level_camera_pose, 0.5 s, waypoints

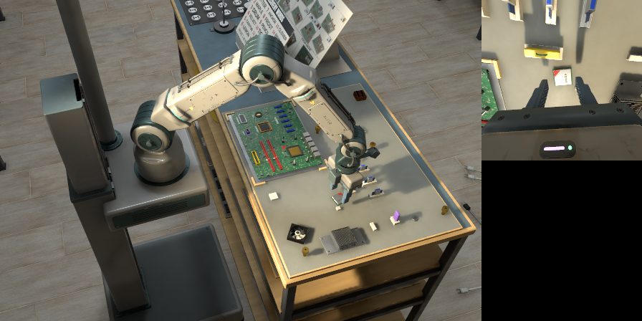R 290 1214 938, -1 100 1, 46 1 -89, 49. Base. Camera 1257, 0 75 66, 100 1 0
R573804484499600501546501411049 B500500500

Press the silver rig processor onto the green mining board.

R573806484499600500548501412049
